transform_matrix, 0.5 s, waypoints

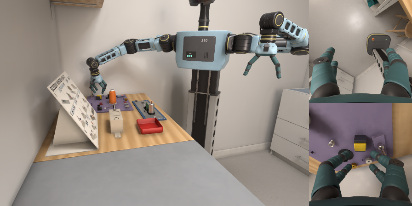R 285 -678 75, -32 -13 -94, 37 -93 0, 43, tips 19 -30 131, 19 30 131, -19 30 131, -19 -30 131. L 286 359 293, 0 0 -100, 0 -100 0, 112, tips 19 66 131, 19 -66 131, -19 -66 131, -19 66 131. Base. Camera 1278 377 406, -83 -48 -29, -51 86 2
right matrix: 0.871 0.371 -0.321 0.285 0.349 -0.929 -0.127 -0.678 -0.346 -0.001 -0.938 0.075; gripper: 0.043; thumb: 0.019 -0.030 0.131; index: 0.019 0.030 0.131; middle: -0.019 0.030 0.131; ring: -0.019 -0.030 0.131
left matrix: 1.000 0.001 -0.002 0.286 0.001 -1.000 0.001 0.359 -0.002 -0.001 -1.000 0.293; gripper: 0.112; thumb: 0.019 0.066 0.131; index: 0.019 -0.066 0.131; middle: -0.019 -0.066 0.131; ring: -0.019 0.066 0.131
base: 0.000 0.000 0.000

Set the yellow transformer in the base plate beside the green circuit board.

right matrix: 0.879 0.357 -0.316 0.285 0.336 -0.934 -0.119 -0.677 -0.337 -0.001 -0.941 0.044; gripper: 0.044
left matrix: 1.000 0.001 -0.001 0.286 0.001 -1.000 0.000 0.359 -0.001 0.000 -1.000 0.293
